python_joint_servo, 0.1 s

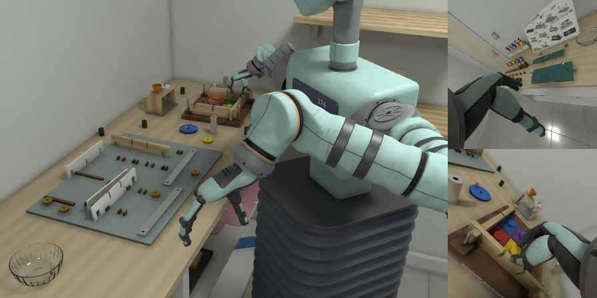R joints -45 36 78 66 107 -79 -27, -105 -768 95, 5 -4 -100, 75 -66 6, 19, tips 13 24 105, 18 55 105, 3 55 105. L joints 70 87 -42 113 108 -94 73, 477 312 366, 1 0 -100, -100 0 -1, 81, tips 13 10 103, 18 -89 104, 3 -90 105. Torso joints 295. Base. Camera 722 852 828, -38 -79 -48, -91 42 2
right.servo_j([-0.793, 0.627, 1.360, 1.153, 1.860, -1.374, -0.476])
right.gripper.move(0.019)
right.move_thumb(0.013, 0.024, 0.105)
right.move_index(0.018, 0.055, 0.105)
right.move_middle(0.003, 0.055, 0.105)
left.servo_j([1.229, 1.527, -0.732, 1.970, 1.884, -1.636, 1.280])
left.gripper.move(0.081)
left.move_thumb(0.013, 0.010, 0.103)
left.move_index(0.018, -0.089, 0.104)
left.move_middle(0.003, -0.090, 0.105)
torso.move(0.295)
base.move(0.000, 0.000, 0.000)

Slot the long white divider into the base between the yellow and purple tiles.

right.servo_j([-0.786, 0.638, 1.366, 1.111, 1.871, -1.380, -0.504])
right.move_thumb(0.013, 0.023, 0.105)
left.servo_j([1.238, 1.537, -0.730, 1.995, 1.892, -1.646, 1.303])
base.move(0.010, 0.007, 0.001)
